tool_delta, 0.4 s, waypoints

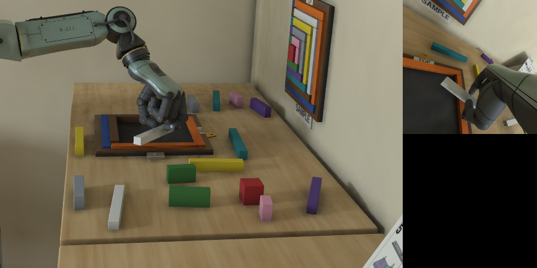R -72 498 1436, -6 99 -13, 89 -1 -45, 6, tips 22 37 129, 24 70 131, 8 54 76, -14 52 67. Base. Camera 542, 1 33 94, 100 -5 0

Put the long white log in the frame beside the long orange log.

R588499488493501452494t501508497i501493497m500499501r500500500 B500500500
